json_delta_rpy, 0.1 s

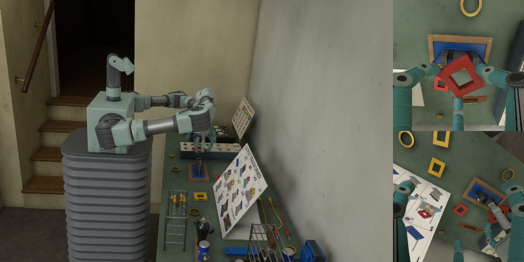R 448 56 1106, 0 0 -100, -1 100 0, 142, tips 0 -81 147, 70 41 147, -70 41 147. L 461 207 1005, 0 0 -100, -54 84 0, 66, tips 0 39 146, 34 -21 146, -38 -23 146. Base. Camera 287 -1503 1779, 8 93 -36, 100 -5 8

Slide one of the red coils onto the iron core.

{"right": {"position": {"x": 1.3, "y": -13.2, "z": -1.9}, "rotation": {"roll": 0.0, "pitch": 0.0, "yaw": 5.0}, "grip": 0.88, "thumb": {"thumb_x": 0.0, "thumb_y": 2.4, "thumb_z": 0.0}, "index": {"index_x": -2.2, "index_y": -1.1, "index_z": 0.0}, "middle": {"middle_x": 2.2, "middle_y": -1.1, "middle_z": 0.0}}, "left": {"position": {"x": -1.3, "y": -0.4, "z": -0.9}, "rotation": {"roll": 0.0, "pitch": 0.0, "yaw": -5.6}, "grip": 0.36}}
